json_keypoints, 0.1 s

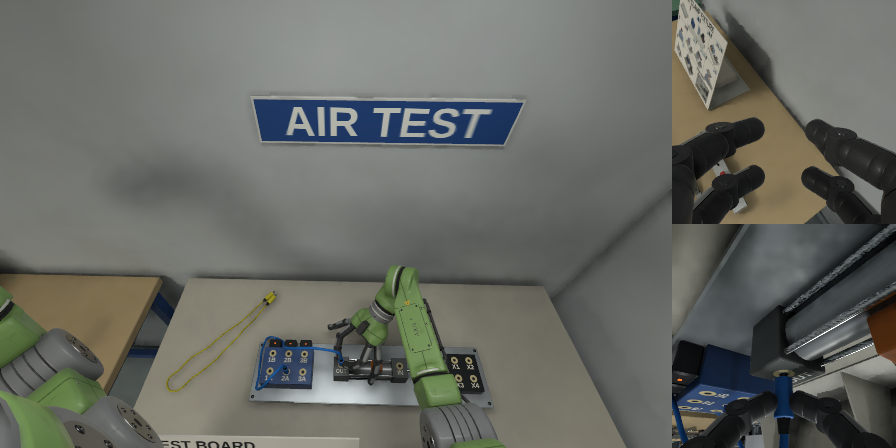R 376 -18 74, -42 49 -77, -76 -65 1, 126, tips 18 -94 135, 18 76 145, -18 10 145, -18 -12 146. L 415 684 532, 44 62 -65, 82 -57 0, 26, tips 18 21 146, 18 -21 147, -18 -21 147, -18 21 147. Base. Camera 109 4 867, 68 2 -73, 3 -100 0
{"right": {"points": [426.3, -76.4, 166.2, 431.3, 29.4, 73.9, 320.2, -65.4, 74.8], "thumb": [18.4, -93.8, 135.3], "index": [18.4, 76.3, 144.9], "middle": [-18.4, 10.2, 145.1], "ring": [-18.4, -12.0, 145.6]}, "left": {"points": [362.5, 609.2, 610.0, 434.1, 670.9, 532.6, 396.3, 697.3, 532.4], "thumb": [18.4, 21.1, 146.4], "index": [18.4, -21.0, 146.8], "middle": [-18.4, -21.0, 146.8], "ring": [-18.4, 20.7, 146.8]}, "base": [0.0, 0.0, 0.000]}

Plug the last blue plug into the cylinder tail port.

{"right": {"points": [425.1, -75.9, 155.0, 430.4, 29.3, 61.9, 319.4, -65.7, 63.0], "thumb": [18.4, -99.8, 131.3], "index": [18.4, 91.3, 137.0], "middle": [-18.4, -24.7, 123.4], "ring": [-18.4, 23.0, 124.2]}, "left": {"points": [364.2, 609.5, 609.7, 435.8, 671.2, 532.2, 398.0, 697.7, 532.0], "thumb": [18.4, 21.2, 146.4], "index": [18.4, -21.3, 146.9], "middle": [-18.4, -21.3, 146.9], "ring": [-18.4, 21.0, 146.9]}, "base": [0.2, 0.0, 0.000]}
